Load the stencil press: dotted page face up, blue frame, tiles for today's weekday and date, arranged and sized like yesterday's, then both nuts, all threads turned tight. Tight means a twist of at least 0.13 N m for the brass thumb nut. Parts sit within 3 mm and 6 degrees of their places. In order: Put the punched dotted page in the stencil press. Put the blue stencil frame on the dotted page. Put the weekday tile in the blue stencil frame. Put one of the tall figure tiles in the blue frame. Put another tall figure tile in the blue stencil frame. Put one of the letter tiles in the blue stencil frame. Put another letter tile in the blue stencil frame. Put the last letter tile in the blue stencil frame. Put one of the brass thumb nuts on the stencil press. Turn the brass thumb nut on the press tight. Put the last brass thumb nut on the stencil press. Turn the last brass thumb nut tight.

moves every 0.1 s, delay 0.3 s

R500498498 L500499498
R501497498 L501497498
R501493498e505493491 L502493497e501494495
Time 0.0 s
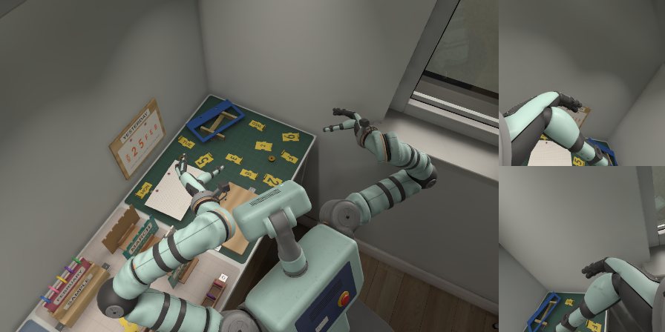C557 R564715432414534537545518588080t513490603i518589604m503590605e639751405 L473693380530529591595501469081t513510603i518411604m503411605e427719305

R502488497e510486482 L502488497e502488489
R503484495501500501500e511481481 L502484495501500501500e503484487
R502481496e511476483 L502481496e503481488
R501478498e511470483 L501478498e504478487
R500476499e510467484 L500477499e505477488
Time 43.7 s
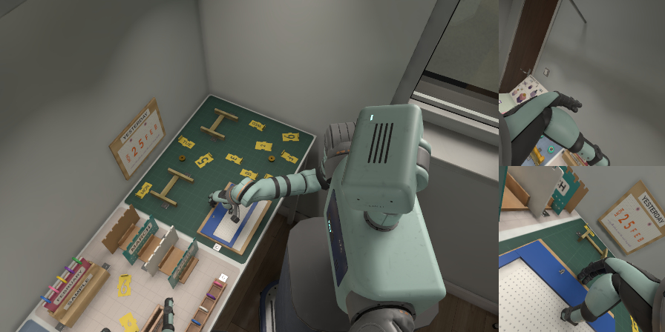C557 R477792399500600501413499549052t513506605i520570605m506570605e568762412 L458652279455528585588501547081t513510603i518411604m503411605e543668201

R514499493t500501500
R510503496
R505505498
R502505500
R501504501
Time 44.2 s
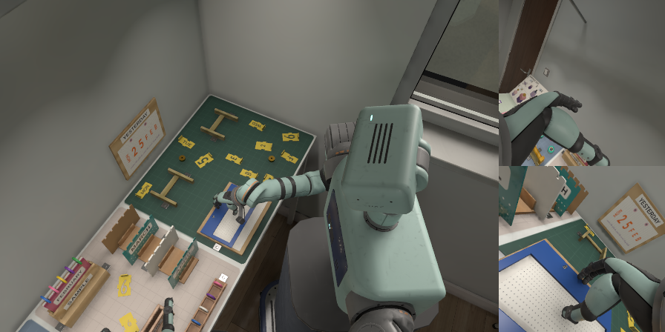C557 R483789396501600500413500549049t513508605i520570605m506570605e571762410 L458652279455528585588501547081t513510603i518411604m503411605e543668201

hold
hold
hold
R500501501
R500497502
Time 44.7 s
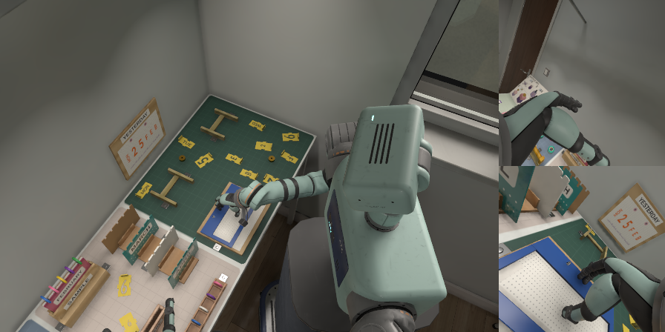C557 R484791396499600501413499549050t513508605i520570605m506571605e573762411 L459652279455528585588501547081t513510603i518411604m503411605e543668201

R497491506499500500500m499499500
R494486513499501501500t500503500i500497500m500497500
R489485523499501502500t500508500i500492500m500492500e491497513
R484487532499501503500t500512500i500488500m500488500e489494521
R480492540498501504500t500511500i500488500m500488500e489491526
R478496545498501504500t500511500i500488500m500488500e489489529
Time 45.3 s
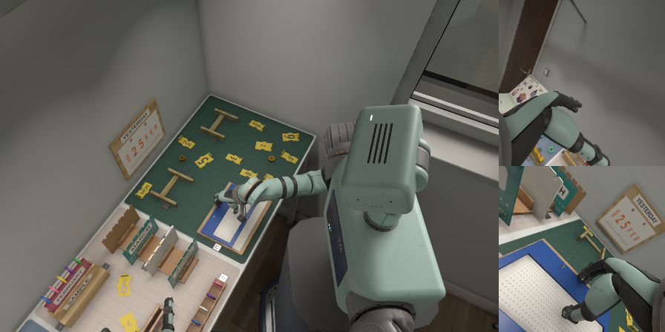C557 R482788399499600500413499550048t513509605i520570605m505570605e572762411 L458652279455528585588501547081t513510603i518411604m503411605e543668201

R477498547498501504500t500509500i500494500m500495500
R476499547498501505500t500504500i500496500m500496500
R476498548498501505500m500499500
R477498547498501505500t500504499i500496499m500496499
R477498547498501505500t500502500i500499500m500499500
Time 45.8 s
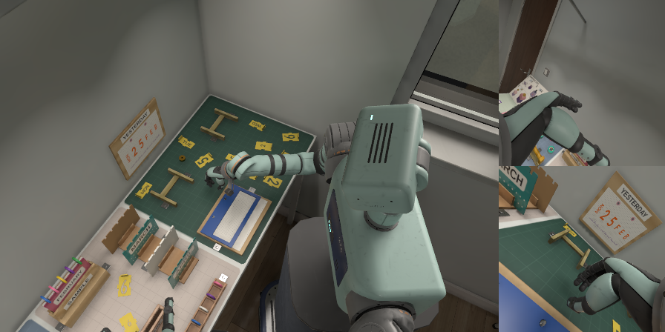C557 R470785420493600496414496552017t513524605i520553606m505554606e565757425 L458652279455528585589501547081t513510603i518411604m503411605e543668201

R477499547498501505500
R477499546498501505500
R476499547498501505500
R476500547498501505500
R477500546498502504500
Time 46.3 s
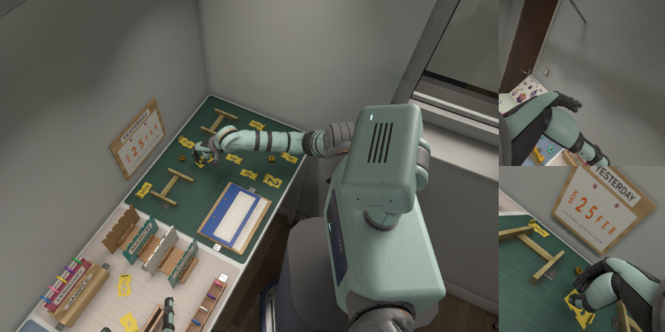C557 R456784446485598492416491553011t513527605i520551605m505551605e557749437 L458652279455528585588501547081t513510603i518411604m503411605e543668201

R478502544498502504500
R480505541499501504500
R484507532499500503500
R489508522499500502500
R495508512500501502500
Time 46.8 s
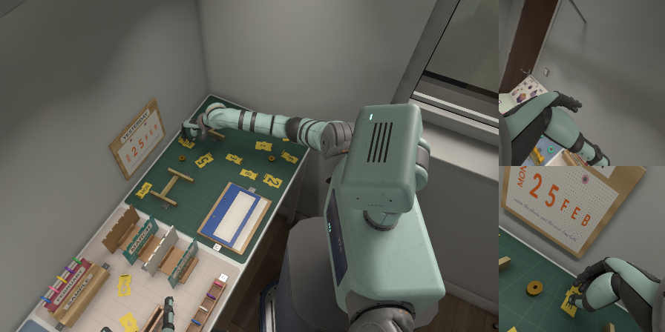C557 R442785472476596487418488556012t513527605i520551606m505552605e542740444 L458652280455528585588501547081t513510603i518411604m503411605e543668201

R499505504
hold
hold
hold
hold
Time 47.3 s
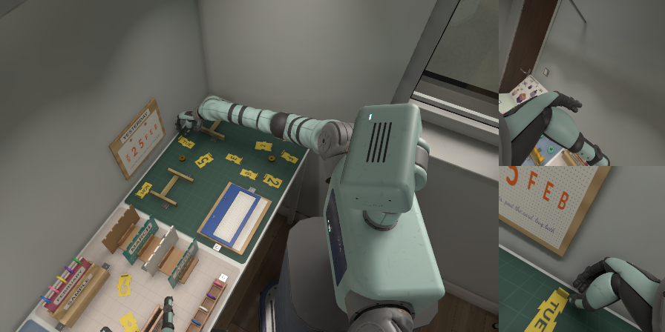C557 R436789484472595485419485557012t513527605i520551606m505552605e531734444 L458652280455528585588501547081t513510603i518411604m503411605e543668201

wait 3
R501498499
hold
hold
R499501497
R498503495500499500500
R497506493500499501500
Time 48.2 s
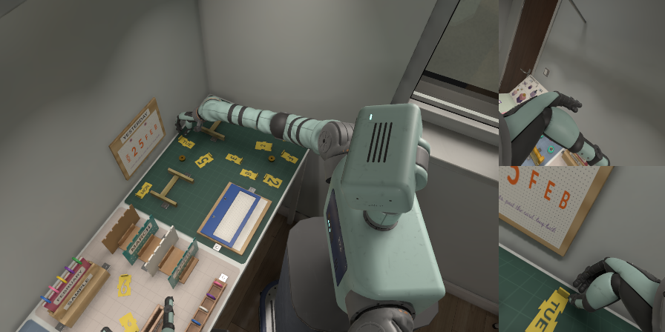C557 R436789483472595486419485557012t513527605i520551606m505552605e531734443 L458652280455528585588501547081t513510603i518411604m503411605e543668201

R497508493
R498506495
R499503497
hold
hold
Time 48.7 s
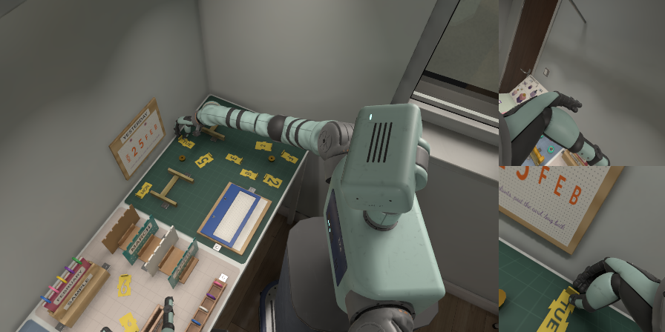C557 R435793481472595485419484556012t513527605i520551606m505552605e529735441 L458652280455528585588501547081t513510603i518411604m503411605e543668201

Rt500503500i500496500m500497500
Rt500505500i500494500m500495500
Rt500505500i500494500m500494500
Rt500506500i500493500m500494500
Rt500505500m500494500
R501497500t500503499i499498499m500499499
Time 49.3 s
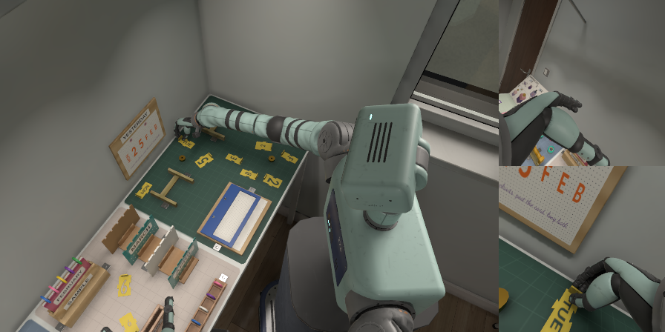C557 R434794480472595485419484556007t513529605i520549606m505549606e528735441 L458652280455528585588501547081t513510603i518411604m503411605e543668201

R501495500t500507497i498497498m500498498
R501491499t501510496i498496498m499497497
R501488499t501509497
R501484499i499495498m500495498
R501482499i499494498
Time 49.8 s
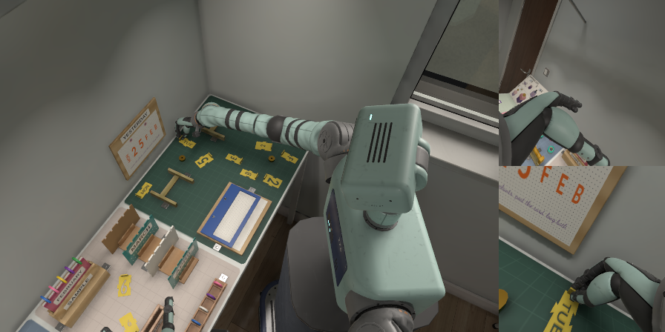C557 R434793480472595485419484556000t513532605i520545606m506545606e528735441 L458652280455528585588501547081t513510603i518411604m503411605e543668201

R501485500
R501490500
R501494499
hold
Rt500508497
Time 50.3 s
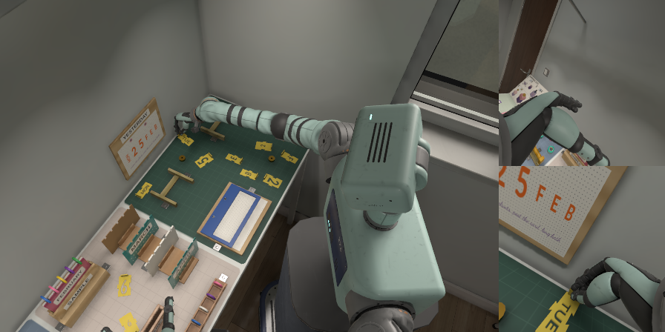C557 R434786480472595486419484556000t513534604i519542605m506544605e531735443 L458652280455528585589501547081t513510603i518411604m503411605e543668201

hold
R501498499501499500500
R504496496501497500500
R508494492502493500500
R515492484504486499500
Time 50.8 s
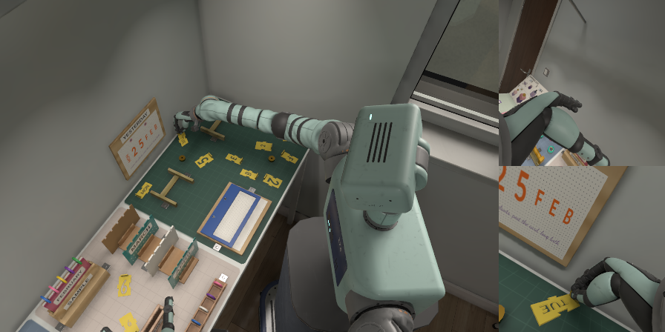C557 R434785480472595485419484556000t514535604i519542605m506544605e532735444 L458652280455528585589501547081t513510603i518411604m503411605e543668201

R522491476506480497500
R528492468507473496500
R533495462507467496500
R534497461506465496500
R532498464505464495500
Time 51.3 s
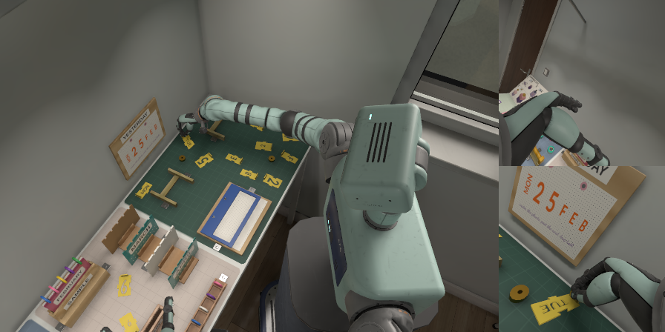C557 R439783475475596487411483542000t514535604i519542605m506544605e541736447 L458652280455528585589501547081t513510603i518411604m503411605e543668201

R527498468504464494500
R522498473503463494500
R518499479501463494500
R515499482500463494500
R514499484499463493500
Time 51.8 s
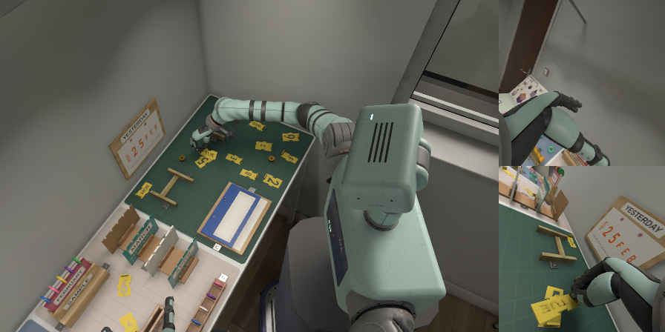C557 R458782454493599490404491472000t514535604i519542605m506544605e553732453 L458652280455528585589501547081t513510603i518411604m503411605e543668201

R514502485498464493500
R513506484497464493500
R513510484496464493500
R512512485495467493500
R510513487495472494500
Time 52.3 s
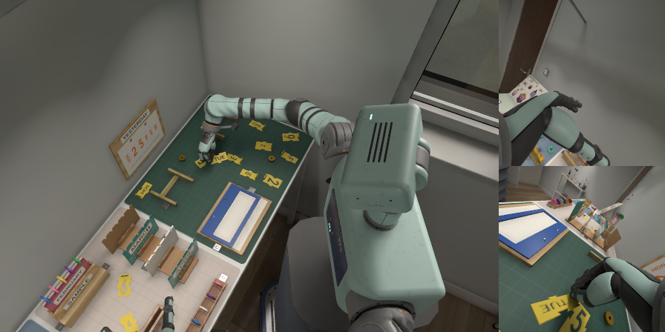C557 R467783444511599493444500417000t514535604i519542605m506544605e543729453 L458652280455528585588501547081t513510603i518411604m503411605e543668201

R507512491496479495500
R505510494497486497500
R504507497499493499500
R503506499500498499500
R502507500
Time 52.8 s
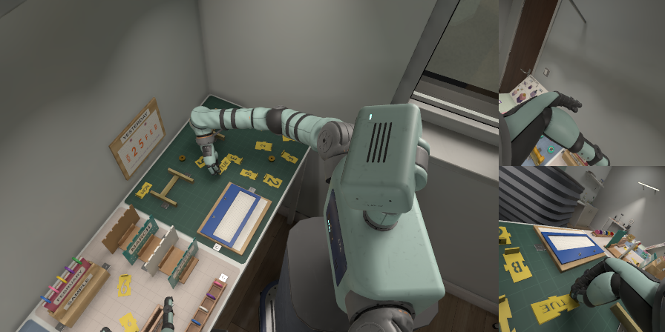C557 R473791437526596495497496400000t514535604i519542605m506544605e526730445 L458652280455528585588501547081t513510603i518411604m503411605e543668201

Rt500505498i499497499m499498499
R502506502t500501500i499498500m500499500
Rt499499500i500499500m501500500
Rt499498500i500501499m501501499
Rt499497500i500505500m500501499
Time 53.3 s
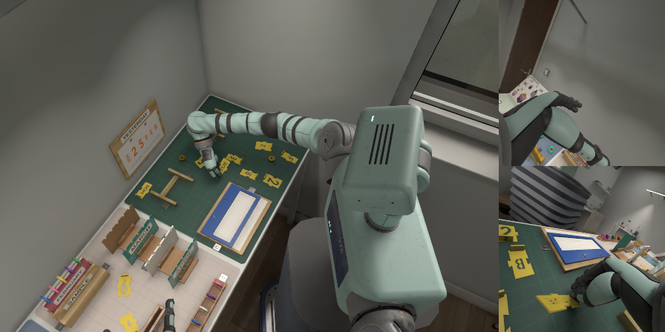C557 R473793435528596495504494400000t514535604i520544606m506544605e523730442 L459652279455528585588501547081t513510603i518411604m503411605e543668201

Rt499496500i500504499m500502499
Rt499493501i501509500m500506500
Rt498490501i501509500m500507500
R501500500t498488502i500510501m500507501
Rt498492501i500505501m499503501
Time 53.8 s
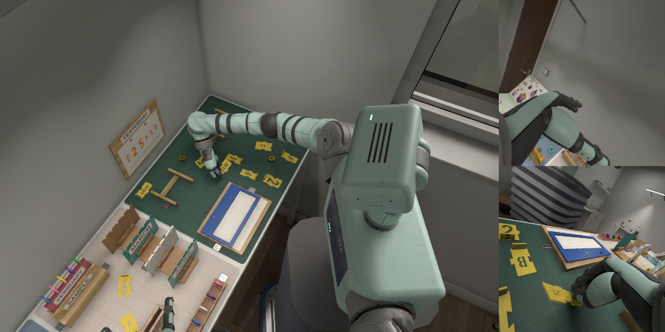C557 R473794436528596495504494400000t515535603i520544605m506546604e523731442 L458652279455528585589501547081t513510603i518411604m503411605e543668201

Rt499499501i499500501m499500501
Rt500502500i500498500
hold
hold
hold
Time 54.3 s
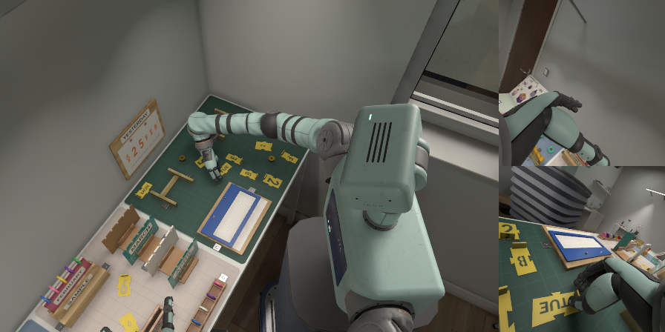C557 R473794436528596495503494400016t513525605i520554605m505553605e523731442 L458652280455528585588501547081t513510603i518411604m503411605e543668201

R501495500
R501491500
R501487500501502501500
R502484499502506501500
R502485500503514501500
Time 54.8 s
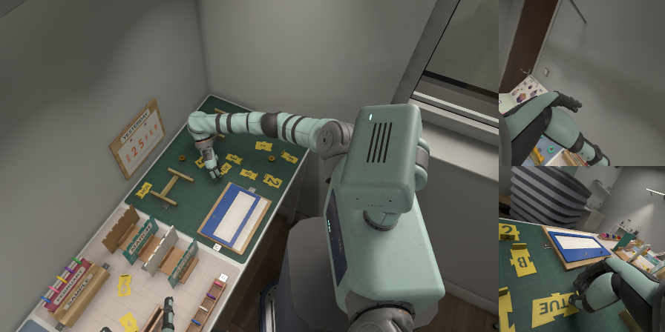C557 R474793436528596496503494400012t513527604i520552605m505552605e523731442 L458652280455528585588501547081t513510603i518411604m503411605e543668201

R502488500505521502500
R503493500507528503500
R504497500508534504500
R504499500508537504500e544505510
R503499500508537505500e541505506
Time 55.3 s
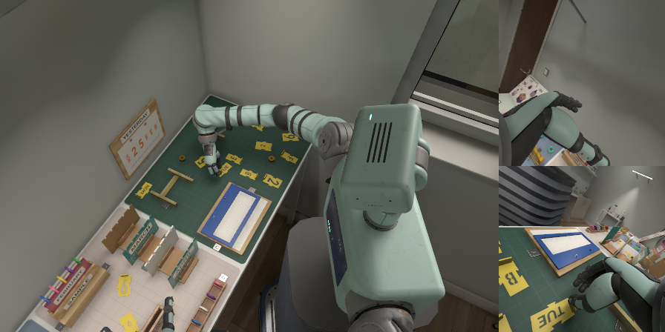C557 R474787436524597496478502403012t513527604i520552605m505552605e534729449 L458652280455528585589501546081t513510603i518411604m503411605e543668201

R503500500507537505500
R503500500506537505500
R503499500505537505500e529505498
R503499500504538505500
R503500500504538505500e522519485
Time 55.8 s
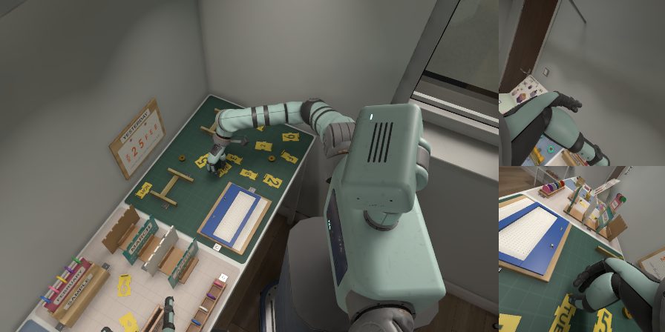C557 R475787436515599497424510436012t513527604i520552605m505552605e556731455 L458652280455528585589501547081t513510603i518411604m503411605e543668201

R503500499503537505500
R503500500502538504500
R503500500502538504500e508536463
R503500500502538505500
R503500500501538505500
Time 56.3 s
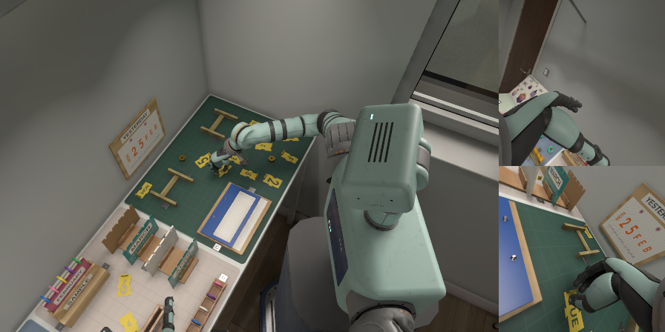C557 R476787436503600497401503510012t513527604i520552605m505552605e570738449 L458652280455528585589501547081t513510603i518411604m503411605e543668201

R503500500500538504500
R503500500499538504500
R503501499498538504500
R503501498497537504500e479514459
R503501498497533503500e480506478
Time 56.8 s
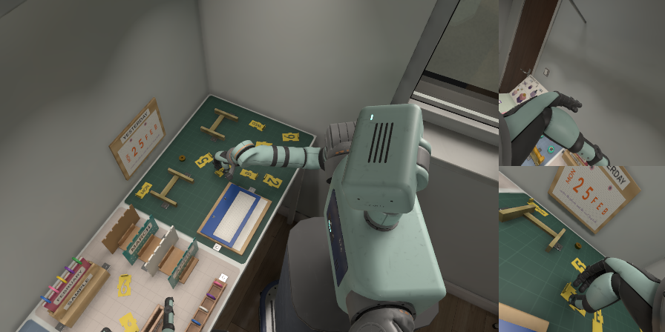C557 R477787436492600498433495574012t513527604i520552605m505552605e571756426 L458652279455528585588501547081t513510603i518411604m503411605e543668201

R502501499497528503500e482503490
R501500500498520502500e487501497
R501500500498512501500e492500500
R501499500499506501500
hold
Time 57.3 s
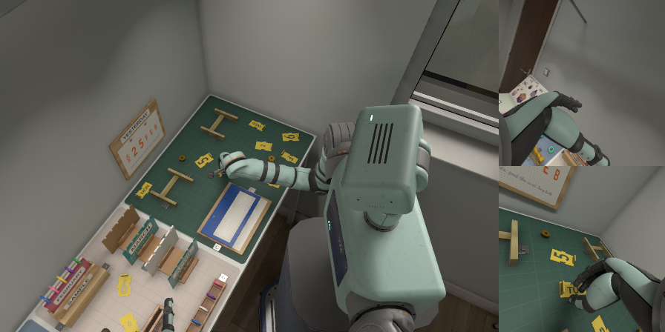C557 R478788436483599500489498599012t513527604i520552605m505552605e561763408 L458652279455528585588501547081t513510603i518411604m503411605e543668201

hold
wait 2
R501500501
R501500502
hold
hold
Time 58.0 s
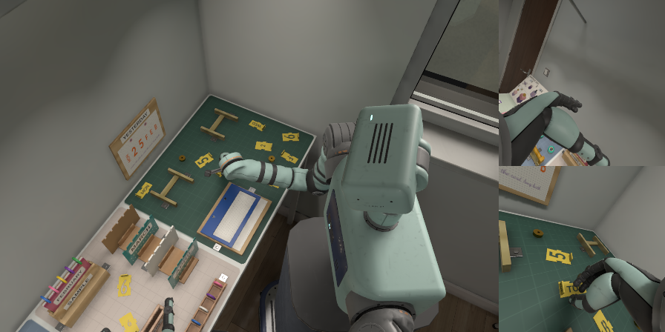C557 R478788436482598500497499600012t513527604i520552605m505552605e559763408 L458652279455528585588501547081t513510603i518411604m503411605e543668201

hold
R502496498
R505493496
R509488492e505500499
R512484488e506500501
R513483486e506500499
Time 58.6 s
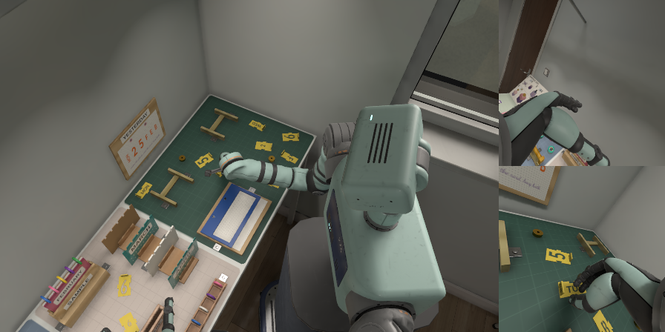C557 R478788436482598500497499600012t513527604i520552605m505552605e559763408 L458652279455528585588501547081t513510603i518411604m503411605e543668201

R512484487e505501497
R509487490e502501495
R506492494e500501495
R503496498
R501498500
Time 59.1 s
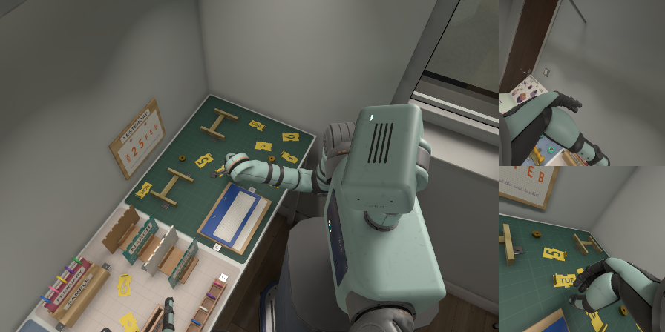C557 R483781430482598500497499600012t513527604i520552605m505552605e563763407 L458652279455528585589501547081t513510603i518411604m503411605e543668201

hold
hold
R500499501500502500500
R499500501500504500500
R498502502501507501500
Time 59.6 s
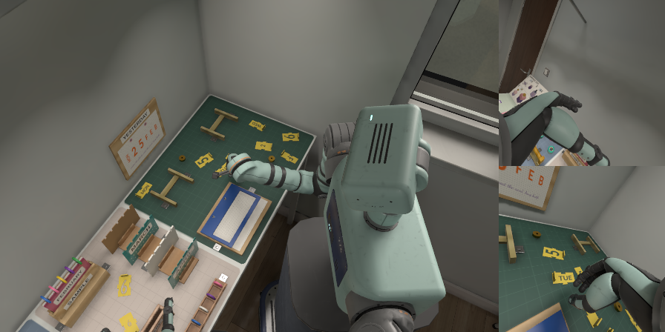C557 R485778428482598500497499600012t513527604i520552605m505552605e563764406 L458652279455528585589501547081t513510603i518411604m503411605e543668201

R497503503501511501500
R495505504501514501500
R494506504502516502500
R494506504502517503500
R494506505502517503500
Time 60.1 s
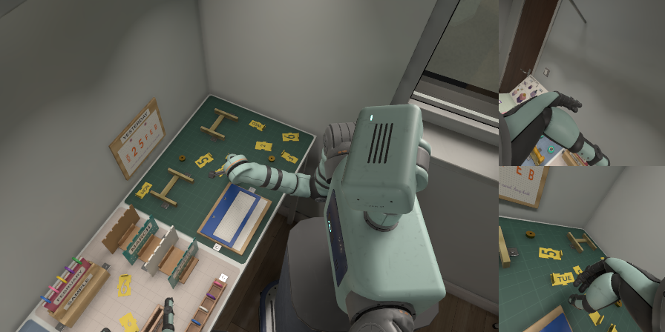C557 R484779429482598502506499600012t513527604i520552605m505552605e560764402 L458652279455528585588501547081t513510603i518411604m503411605e543668201

R494506505501517503500e482497490
R494506504501517503500
R494506504502517503500
R494505505502516504500
R494504504501514504500e485497497
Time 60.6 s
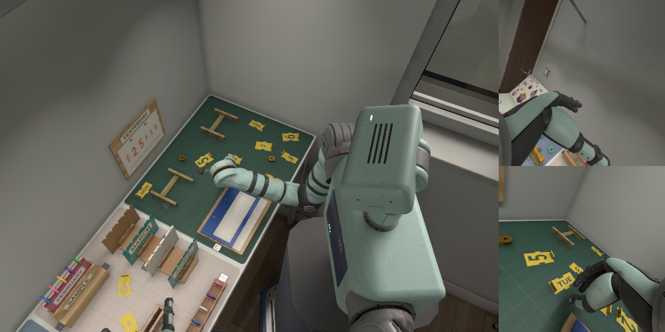C557 R480784431480597512540497592012t513527604i520552605m505552605e550764394 L458652279455528585588501547081t513510603i518411604m503411605e543668201

R496504503501512503500e488497502
R498503503501508502500
R499501503500505502500
hold
hold
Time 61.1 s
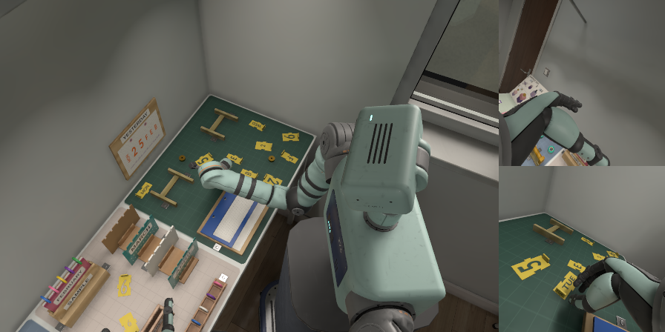C557 R476787434478596520565498576012t513527604i520552605m505552605e541762390 L458652279455528585588501547081t513510603i518411604m503411605e543668201

hold
R499501501
R498503503
R497506505499501501500e495499499
R496509506
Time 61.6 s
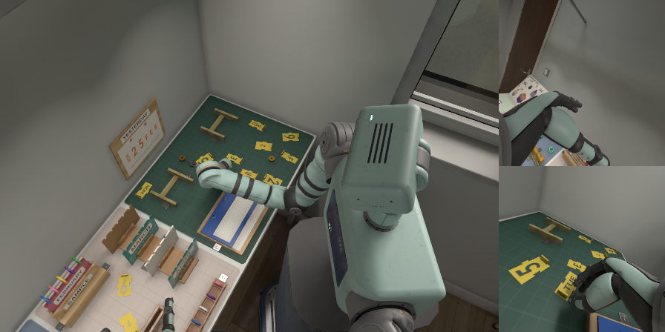C557 R475788434478595521568499573012t513527604i520552605m505552605e540761390 L458652279455528585588501547081t513510603i518411604m503411605e543668201

R497510505500501500500
R498508505
R499505503
R500502501
R500500501
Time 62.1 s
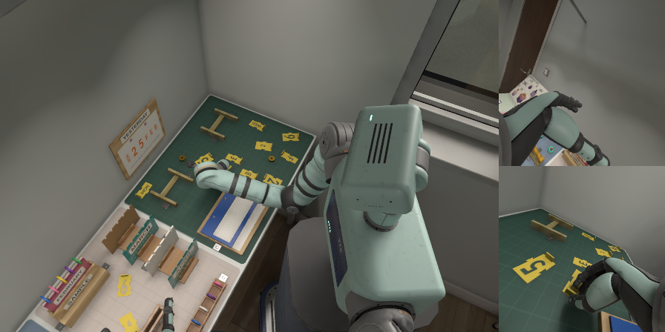C557 R473793436478595521569500572012t513527604i520552605m505552605e538761391 L458652279455528585588501547081t513510603i518411604m503411605e543668201

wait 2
Rt500502500i500498500m500497500
Rt500505500i500496500m500495500
Ri500496500m500495500
Rt500505500i500495500m500495500
Rt500504500i500495500m500495500
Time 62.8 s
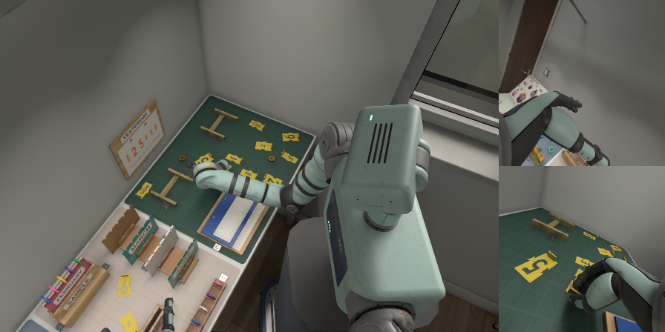C557 R473794437478595521569500572010t513528604i520551605m505551605e538761392 L458652279455528585588501547081t513510603i518411604m503411605e543668201

Rt500504500i500495500m500495500
Rt500502499i499499500m500499499
Rt500506498i499498499m500498498
Rt501509496i499497498m500497497
R501498500
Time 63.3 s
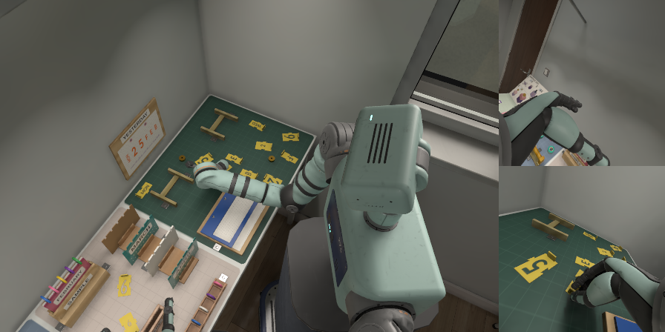C557 R473794437478595521569500572000t513532605i521545606m505545606e538761392 L458652279455528585588501547081t513510603i518411604m503411605e543668201

R501496500m500496498
R501492501i499496499
R501488501t500508498
R501484501
R500483501
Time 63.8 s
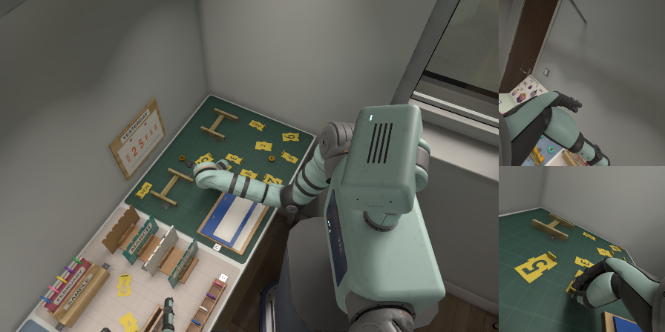C557 R473793437478595521569500572000t513534604i520545605m506545605e538761392 L458652279455528585589501547081t513510603i518411604m503411605e543668201

R501486500
R501491500
hold
R501498501
hold
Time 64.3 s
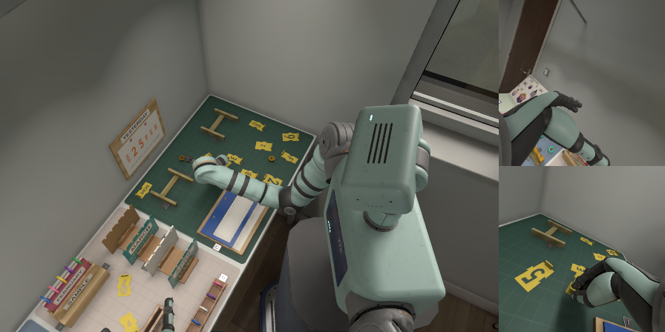C557 R473786437477595521569500572000t513534604i520545606m506545605e536760389 L458652279455528585588501547081t513510603i518411604m503411605e543668201

hold
R502496496500498500500e503501502
R503494490499494499500e508503503
R506492481499487498500e515505501
R509492471499481497500e523506499
R512494461498476496500e529507499
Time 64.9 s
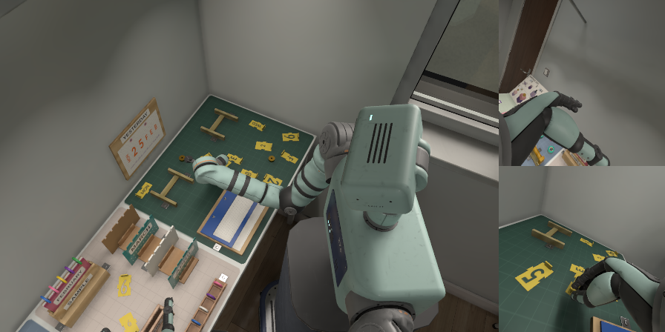C557 R473784435477595520567500574000t513534604i520545606m506545605e536760389 L458652279455528585588501547081t513510603i518411604m503411605e543668201

R513496454498471495500e532507500
R513498452498469496500e533505505
R512499453497468498500e531503511
R512499457497467499500e528501520
R511499461497466500500e524499531
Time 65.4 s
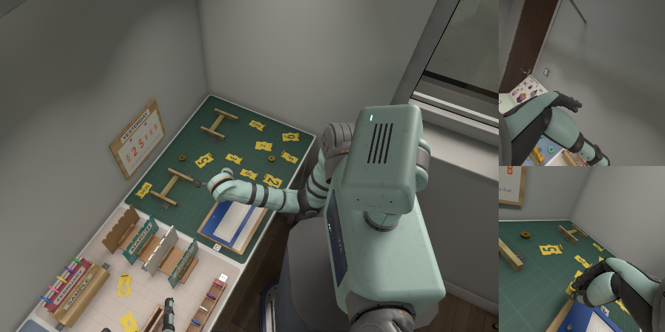C557 R478781415478597509529498596000t513534604i520545606m506545605e550764389 L458652279455528585589501547081t513510603i518411604m503411605e543668201

R510500466497465501500e519496541
R510500469497464502500e513491550
R509500470496463504500t502508497e506485557
R508501472496464505500e499479559
R507504474496467506500e493476554
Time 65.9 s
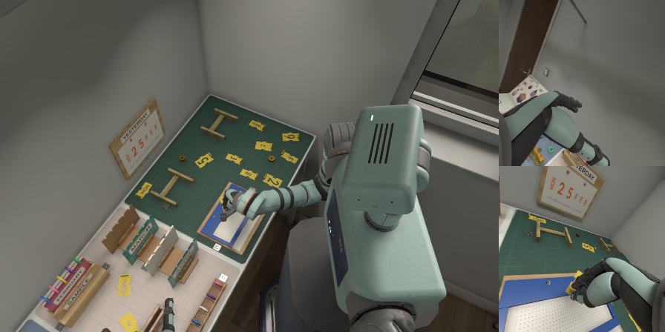C557 R484781391478597491465501594000t513534604i520545606m506545605e565764403 L458652279455528585589501546081t513510603i518411604m503411605e543668201

R506507477496471506500e490476546
R504510483497478505500e490481532
R501509488498486504500e491487520
R500506494499493502500e494493510
R499503498499497501500e497497504
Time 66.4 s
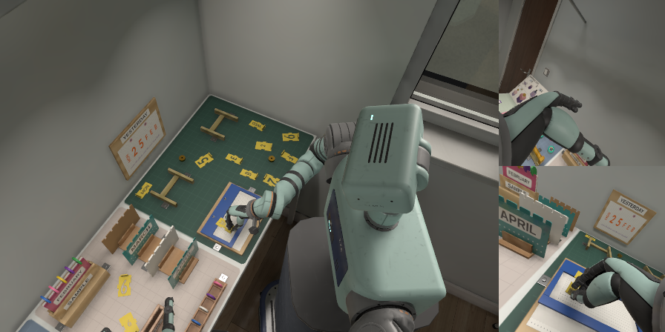C557 R488784377479594474420499560000t514534604i520545606m506545605e564754431 L458652279455528585589501547081t513510603i518411604m503411605e543668201

hold
hold
hold
hold
R499500499500500498500
R498501498500499497500
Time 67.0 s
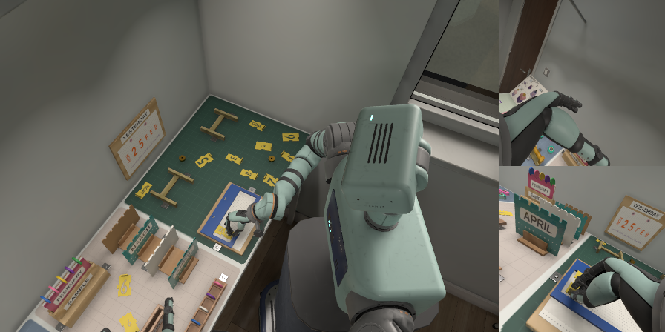C557 R488787373480593469413497548000t514534604i520545606m506545605e561750436 L458652279455528585588501547081t513510603i518411604m503411605e543668201

R498501498500499498500
R498502499499500499500
R498502500499500499500
R499501501
R500501501501499502500
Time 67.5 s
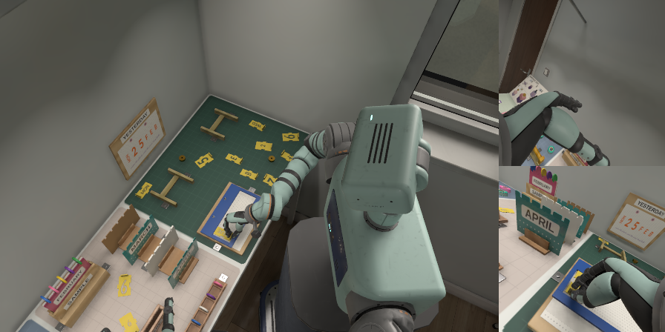C557 R487788372483594469412500548000t514534604i520545606m506545605e559751436 L458652279455528585588501547081t513510603i518411604m503411605e543668201

R502502500502499504500
R502501500502499504500
R502500500502499503500
R502500500501500501500
R502499500t500508497i499496498m499496499
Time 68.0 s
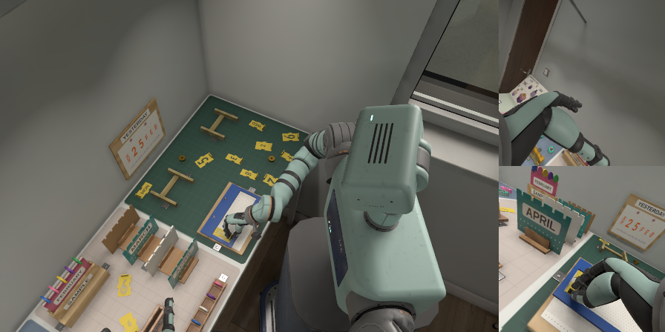C557 R486790372481593470412497547000t514533604i520545606m506545605e559751436 L458652279455528585588501547081t513510603i518411604m503411605e543668201

hold
hold
R501499499
hold
hold
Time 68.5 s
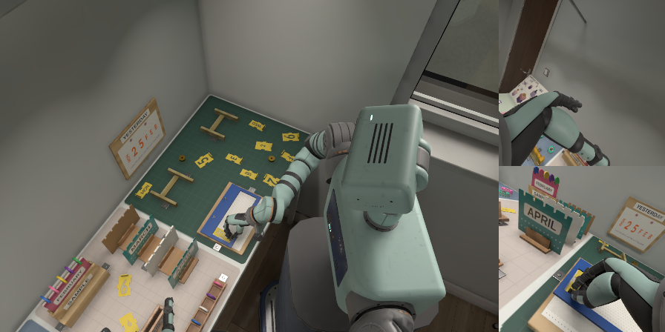C557 R487790372479594471412495546000t513533604i520545605m505545606e560751435 L458652279455528585588501547081t513510603i518411604m503411605e543668201

R500498500t501506498i499497499m500498499
Rt500502500i500499500m500499500
Rt500499500i500501500m500501500
Rt500499500i500501500m500501500
Rt500498500i500502500m500502500
